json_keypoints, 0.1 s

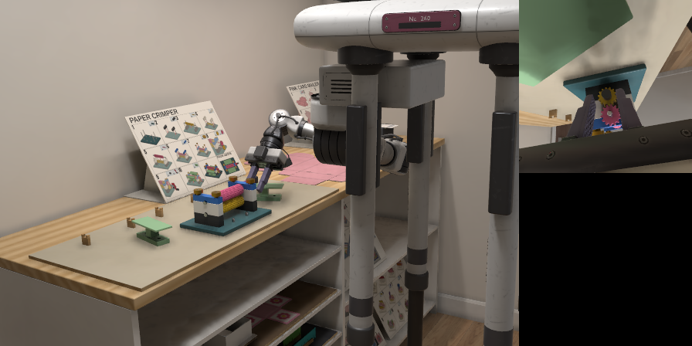R 607 -163 934, 0 68 -73, -100 -1 0, 31. Base. Camera -386 1198 1381, 57 -79 -23, -82 -57 -4
{"arm": {"points": [607.8, -244.7, 1021.7, 632.9, -163.1, 933.6, 581.8, -163.5, 933.4]}, "base": [0.0, 0.0, 0.000]}

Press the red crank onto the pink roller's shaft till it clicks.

{"arm": {"points": [619.5, -261.6, 1048.7, 649.4, -191.6, 951.2, 589.3, -192.2, 950.8]}}
